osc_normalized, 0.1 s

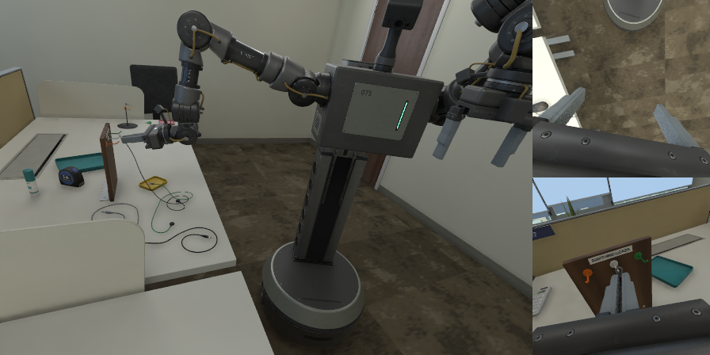R 163 -839 199, 12 -97 -23, -99 -14 4, 5. L 544 12 413, 0 0 -100, 0 100 0, 110. Camera 1007 -397 549, -89 5 -45, -1 99 13

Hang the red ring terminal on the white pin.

[0.009, -0.014, -0.010, -0.020, 0.006, 0.001, 0.99, 0.000, 0.000, 0.000, 0.000, 0.000, 0.000, -1.00]
